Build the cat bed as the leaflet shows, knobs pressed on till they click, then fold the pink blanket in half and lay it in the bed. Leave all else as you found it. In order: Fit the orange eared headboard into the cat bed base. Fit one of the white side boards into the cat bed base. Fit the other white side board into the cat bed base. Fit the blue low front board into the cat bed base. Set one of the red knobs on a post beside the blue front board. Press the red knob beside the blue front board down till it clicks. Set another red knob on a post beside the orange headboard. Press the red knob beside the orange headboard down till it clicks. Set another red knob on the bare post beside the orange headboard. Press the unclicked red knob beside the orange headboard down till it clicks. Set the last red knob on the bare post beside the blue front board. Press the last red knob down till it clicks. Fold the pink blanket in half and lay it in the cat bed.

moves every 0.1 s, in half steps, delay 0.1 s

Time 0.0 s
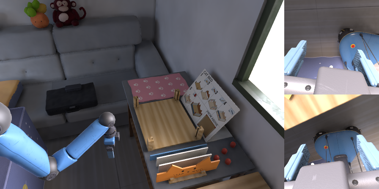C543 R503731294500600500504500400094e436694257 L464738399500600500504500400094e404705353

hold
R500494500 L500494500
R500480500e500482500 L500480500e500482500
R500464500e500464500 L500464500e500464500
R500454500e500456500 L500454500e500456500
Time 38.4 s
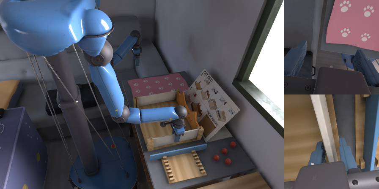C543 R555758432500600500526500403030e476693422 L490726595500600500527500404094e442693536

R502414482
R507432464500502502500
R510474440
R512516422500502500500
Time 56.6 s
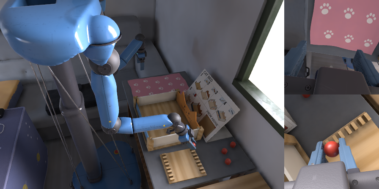C543 R575748412556582487478500403029e466694405 L499726580500600500526500403094e451693521

R398480515500512500500
R398480515500512500500
R398480515500510500500
R398482515500510500500
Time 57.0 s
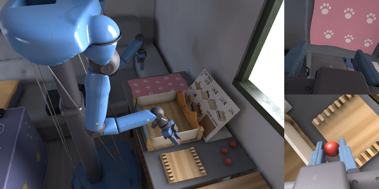C543 R555743415555582483470500404029e448691398 L499726580500600500526500403094e451693521

R398482515500510502500
R398480515500510502500
R402480515502510500500
R410484513502510500500
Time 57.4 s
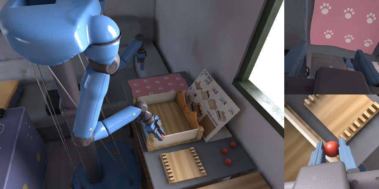C543 R530738419553582478463500407029e438685382 L499726580500600500526500403094e451693521

R434498508500508500500
R462514503
R482514501
R494506500
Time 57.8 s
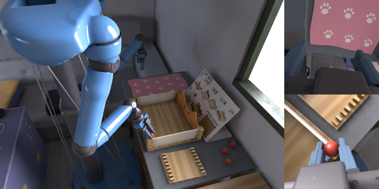C543 R518738420553582476458501409029e444682367 L499726580500600500526500403094e451693521

hold
hold
hold
hold
R500506502
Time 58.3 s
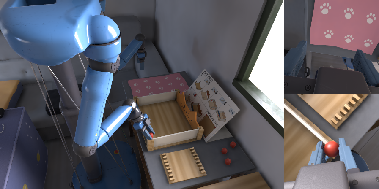C543 R518739420553582476458500409029e445682367 L499726580500600500526500403094e451693521

R500514504
R500518502
R498518500
R498510500
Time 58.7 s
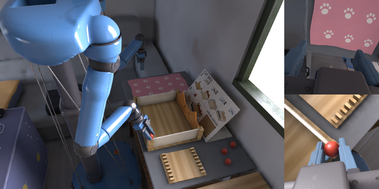C543 R518741420553582476458500409029e445682367 L499726580500600500526500403094e451693521

R500504500
hold
hold
hold
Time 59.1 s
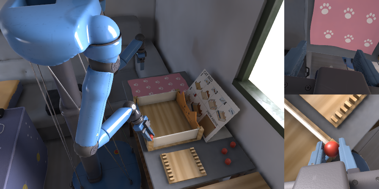C543 R518743420553582476458500409029e446682367 L499726580500600500526500403094e451693521

hold
R500502500
R500506500
R500506502
hold
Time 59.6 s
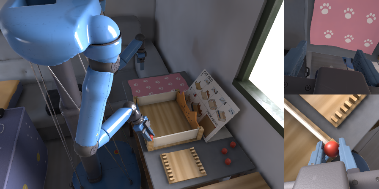C543 R518743420553582476458500409029e446682367 L499726580500600500526500403094e451693521

hold
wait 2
R500502500500500502510
R500500500500500502509
hold
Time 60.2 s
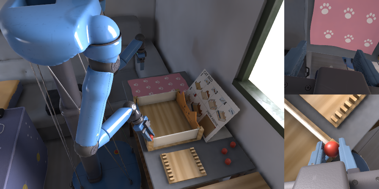C543 R518743420552582476458500409029e446682367 L499726580500600500526500403094e451693521

hold
hold
hold
hold
R500496502
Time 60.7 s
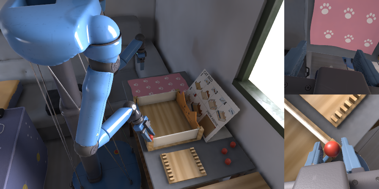C543 R518744421552582476458500409038e446682367 L499726580500600500526500403094e451693521

R500478500
R500462500
R502464498
R504476498500500500462
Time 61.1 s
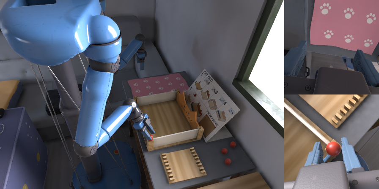C543 R518738421552582476458500409038e445682367 L499726580500600500526500403094e451693521

R504486498
R504492498
R504498498
R502504498
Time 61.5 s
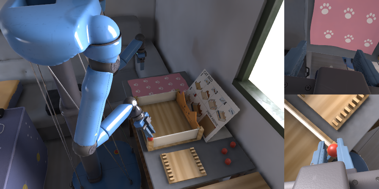C543 R519735420552582476458500409015e444682367 L499726580500600500526500403094e451693521

R500512498
R502518498
R504520500
R504526498
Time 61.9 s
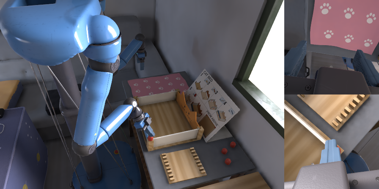C543 R519737420553582476458500409000e444682368 L499726580500600500526500403094e451693521

R504526498
R504522498
R502510500
R500496500
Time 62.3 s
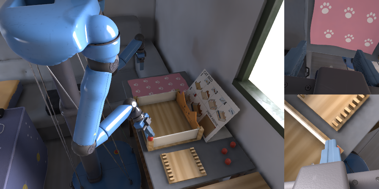C543 R519737420553581476458500409000e444682368 L498726580501600500526500403094e451693521

R498492500
hold
hold
hold
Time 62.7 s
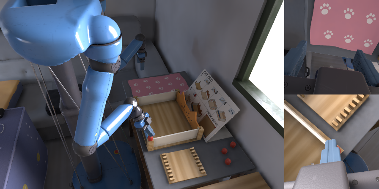C543 R519736420552582476458500409000e444682368 L499726580500600500526500404094e451693521

hold
R502500500
R506490500500500500540
R510474500500500500540
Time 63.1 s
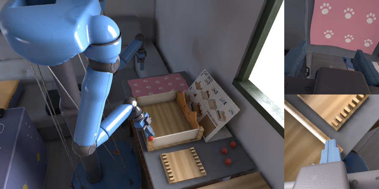C543 R519736420552582476458500409000e444682368 L499726580500600500526500403094e451693521

R530466499500500500540
R560468496500500500540
R582472494500500500540
R590472495500500500530
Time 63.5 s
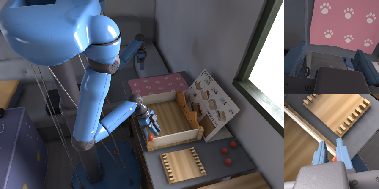C543 R528729419552582476458500409028e440684375 L499726580500600500526500403094e451693521

R592472493
R594472491
R594470493
R592470493
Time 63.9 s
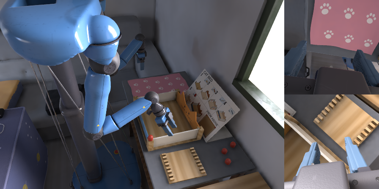C543 R549723418552582477458500409050e447691393 L499726580500600500526500403094e451693521

R590472493
R588472492
R576474494
R558480496
